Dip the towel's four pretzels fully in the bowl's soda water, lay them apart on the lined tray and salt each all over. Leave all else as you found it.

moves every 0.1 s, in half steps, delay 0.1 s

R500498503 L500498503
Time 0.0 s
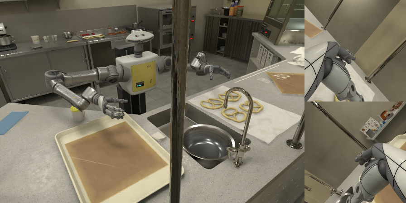C530 R463634472599511496496501400104t509490633i525612635m507613635r489613631e343627548 L616640576513523404401510489104t509510633i525388635m506387635r489387631e611672693

R500492503 L500492503
R499478502e501480498 L500480503e501482498
R497462503e501464498 L499462502e501466498
R499450504e501452498 L499450502e500454497
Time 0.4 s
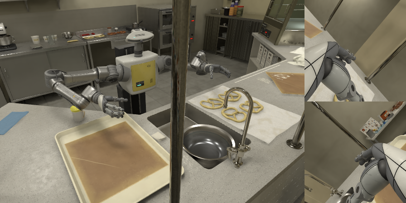C530 R463631472599511496496501400104t509490633i525612635m507613635r489613631e343626548 L616637576513523404401510489104t509510633i525388635m506387635r489387631e611671692

R499450504e501452498 L497450503e501452498
R500458503e503458497 L500460503e499460502
R500474503e501472496 L500476503e497474503
hold
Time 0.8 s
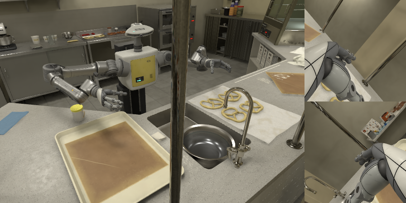C530 R463622472599512496496501400104t509490633i525612635m507613635r489613631e343616548 L616628576513523404401510489104t509510633i525388635m506387635r489387631e611661692

hold
L499498502
hold
hold
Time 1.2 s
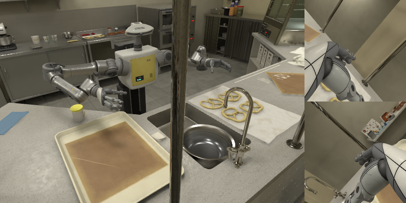C530 R463622472599511496496501400104t509490633i525612635m507613635r489613631e343615548 L616628576513523404401510489104t509510633i525388635m506387635r489387631e611660693

Lm500501500
Li497500500m499516499r500509501
Li494500500m498543486r499540495
Li493500500m500558461r500566467
Li495500500m501544450r500555446
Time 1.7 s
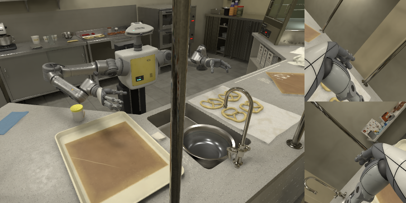C530 R463622472599511496496501400104t509490633i525612635m507613635r489613631e343615548 L616628576513523404401510489083t509510633i519388634m505433619r487432623e611660693

Li497500500m502520462r502525452
Lr501503474
Lr501500491
Lr500500496
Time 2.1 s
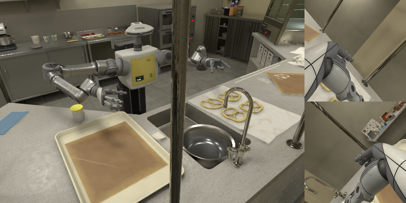C530 R463622472599511496496501400104t509490633i525612635m507613635r489613631e343615548 L616627576513523404401510489073t509510633i516389635m506453581r489456574e611660693

Rm500499500
Ri497500500m499484499r500491501
Ri494500500m498457486r499460495
Ri493500499m500442461r500434467
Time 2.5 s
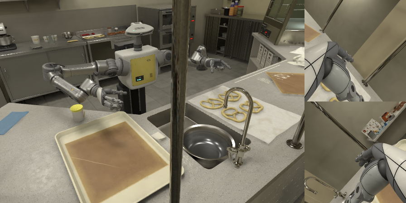C530 R463622472599511496496501400101t509490633i523612635m506602635r489606632e343615548 L616627576513523404401510489073t509510633i516389635m507453581r489457572e611660693

Ri495500499m501456450r500446446
Rm502480462r502475452
Rr501496474
Rr501500491
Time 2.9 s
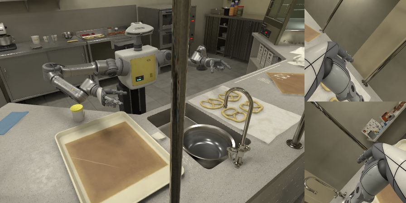C530 R463622472599511496496501400074t509490633i517612634m506548583r489543578e343615548 L616627576513523404401510489073t509510633i516389635m507453581r489457572e611660693

Rr500500496
Rm500500499r500500498
Rt501505501i500491502 L500498500t501495501i500504501
R503498505t501509501i499488502 L500498497t501491501i500507501
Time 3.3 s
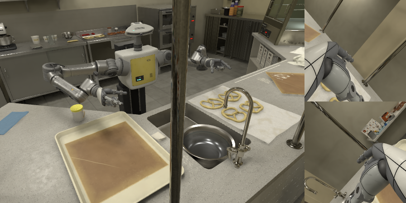C530 R463622472599511496496501400071t509491633i517610634m507547580r489543572e343615548 L616627575513523404401510489070t509509633i516391635m507453581r489457572e611660692

R505500507t502511500i500486501 L500498497t502489500i500509500
Rt502510500i500488500 Lt502490500i500506499
Rt502509500i500490500 Lt502491500
Rt502510500i500490500 Lt502490500i500504499
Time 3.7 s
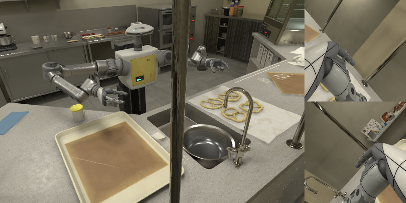C530 R464622473599511496495501400051t511503634i517594636m507547580r489543572e343614547 L616627575513523404401510489053t511497634i517402636m507453581r489457572e611660692

Rt502510500i500490500 Lt502490500i500507500
Rt502511500i500491500 Lt502489500i500510500
Rt502510500i500496500 Lt502490500i500511500
R500496506t500501500i500497500 Lt502491500i500511500
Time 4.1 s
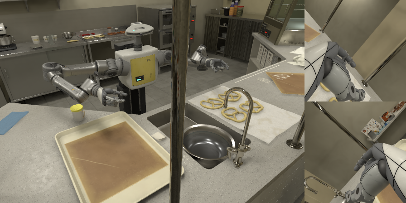C530 R464622473599511496496501400032t513516634i517582636m507547580r489543572e343614547 L616627575513523404401510489036t513484634i517411636m507453581r489457572e611660692

Rt500510499i501486498m500500498r500501498 L499498504t500498500i499506500
R499496504t500498500i500498500m500500501r500500499 Lt500495499i501507499m500500498r500500499
Rt500501500m500500501 Lt499504500i500502500m500500499
Rt500499500r500500501 Lt500501500i500503500
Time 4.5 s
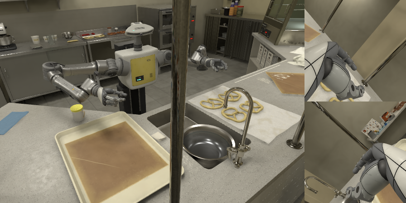C530 R464622473599511496496501400024t514521634i517576635m507547580r489544571e343614548 L616627575513523404401510489024t514477634i517421635m507453580r489457571e611660692

Lt499500500m500500501
Rt500501500 Lt501486498i501513498m500500499r500500498
L497500500500502503500t500499500i500501500m500500501r500500501e503494503
L493506496499506510500t500500501i499500500r500500501e505480512
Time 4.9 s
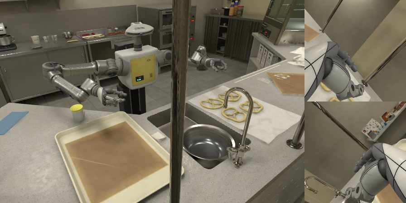C530 R464622473599511496496501400026t514521634i517580636m507547580r489544571e343614548 L616627575513523404401510489016t515473633i517428635m507453579r489456570e611660692

L487516494497512521500t499504501i499494501e503460524
L481524494497518534500e501438538
L477528496496518547500e502416544
L476528497496516563500e500396543
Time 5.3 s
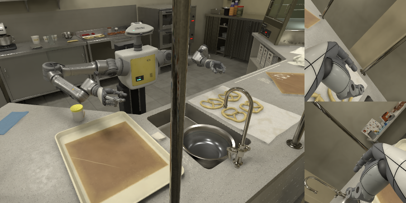C530 R464622473599511496496501400026t514521634i517580636m507547580r489544571e343614548 L612631573500523403400492498022t514476634i516423636m507453581r489457571e612652696

L476524500494510577500e497378543
L482518506492502586500e487366542
L491508508491492593500e481360531
L500494506490482594500e476356516
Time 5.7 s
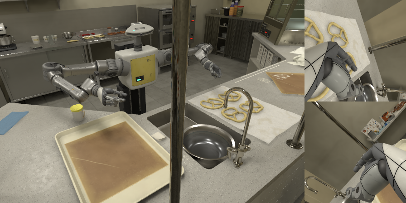C530 R464622473599511496496501400026t514521634i517580636m507547580r489544571e343614548 L607636573486512402419441504022t514476634i516422636m507453581r489457571e611629705

L511484502488472590500e473364503
L521476497486468583500e470374492
L525472495485466572500e471390485
L528472495484468558500e473414485
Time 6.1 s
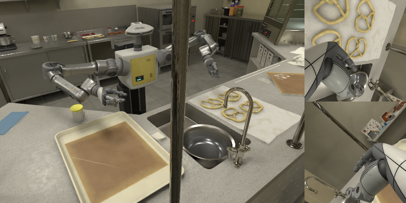C530 R464622473599511496495501400026t514521634i517580636m507547580r489544571e343614548 L611632572503498400469405501022t514476634i516422636m507453581r489457571e605602706

L522478496487474542500e479438484
L517482499491482526500e485460490
L507492501497492513500e494482495
Le498494499
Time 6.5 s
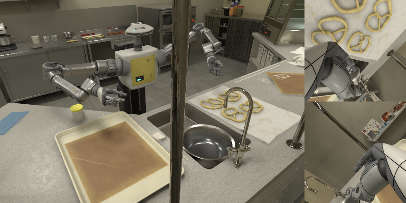C530 R464622473599511496496501400026t514521634i517580636m507547580r489544571e343614548 L616628571521494402495400505022t514476634i516422636m507453581r489457571e601588704

hold
L499498504
hold
hold
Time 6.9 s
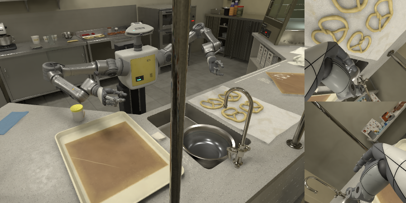C530 R464622473599511496496501400026t514521634i517580636m507547580r489544571e343614548 L616628571521494402496400505022t514476634i516422636m507453581r489457571e601588703

L497498503499500504500e498496499
L495496503496498510500e498496499
L489494504495496515500
L485492503494496522500e500502503
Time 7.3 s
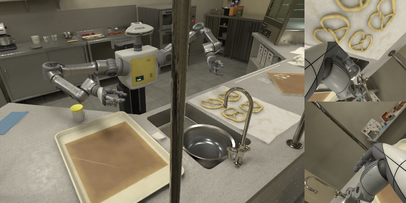C530 R464622473599511496496501400026t514521634i517580636m507547580r489544571e343614548 L615627571523493403502400507022t514476634i516422636m507453581r489457571e601587704

L483492501494494529500e500502503
L480486499491494535500e500504503
L477484499489492541500e502506504
L480480499488490545500e502508507
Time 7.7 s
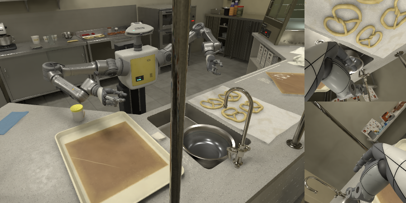C530 R464622473599511496496501400026t514521634i517580636m507547580r489544571e343614548 L612625570529494404525404513022t514476634i516422636m507453581r489457571e600588704

L481476497487488552500e503510505
L484474497486486556500e503514505
L490470496484484561500e505514507
L495468496483482565500e505514507
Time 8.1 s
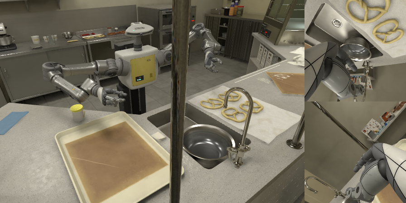C530 R464622473599511496496501400026t514521634i517580636m507547580r489544571e343614548 L609620569540499408558423526022t514476634i516422636m507453581r489457571e601589705

L501468496484478571500e506514505
L508470497484476573500e505516504
L518474497487476576500e506516505
L525480498487474579500e506516502
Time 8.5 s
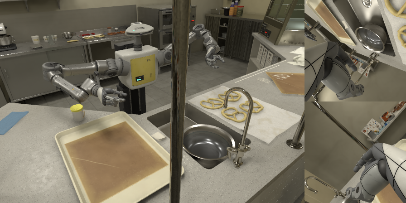C530 R464622473599511496496501400026t514521634i517580636m507547580r489544571e343614548 L611615568552515416583465544022t514476634i516422636m507453581r489457571e601591706

L533486499489470580500e507514501
L537496500490468582500e507514501
L540508503495468583500
L542522507497468582500
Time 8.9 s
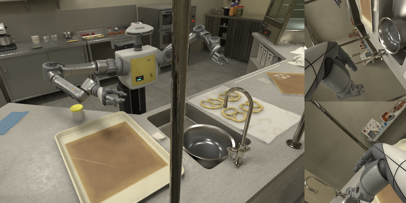C530 R464622473599511496496501400026t514521634i517580636m507547580r489544571e343614548 L618615568553538424579511560022t514476634i516422636m507453581r489457571e602592707

L543532511500466582500
L544542517504464578500
L543554527508462573500
L543564540512462569500
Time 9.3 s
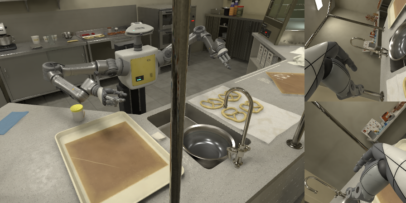C530 R464622473599511496496501400026t514521634i517580636m507547580r489544571e343614548 L626624571538567437545546577022t514476634i516422636m507453581r489457571e602594707

L539570553515460566500e484488515
L533574563519460561500e481488518
L522580572523462559500e480486520
L514576578522464554500e478482516
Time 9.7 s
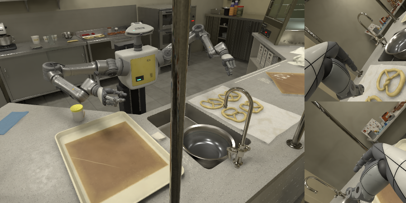C530 R464622473599511496496501400026t514521634i517580636m507547580r489544571e343614548 L633640582517587453498548588022t514476634i516422636m507453581r489457571e599591709

L506568579521468550500e476482519
L497562577518470547500
L487552570517472544500
L482544564516476540500
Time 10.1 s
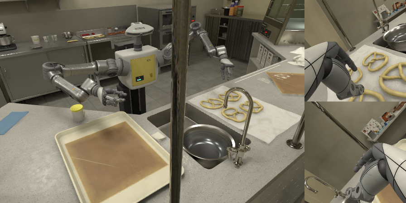C530 R464622473599511496496501400026t514521634i517580636m507547580r489544571e343614548 L633654598493594466464529588022t514476634i516422636m507453581r489457571e594588714

L477538557513480537500
L477530548511482533500
L476524540509484529500
L478518534506486524500
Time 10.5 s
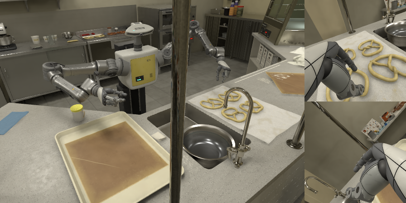C530 R464622473599511496496501400026t514521634i517580636m507547580r489544571e343614548 L628662609473592471446510583022t514476634i516422636m507453581r489457571e590585716

L482512527504490520500
L486508519504494514500
L492504512502496510500
L495502506
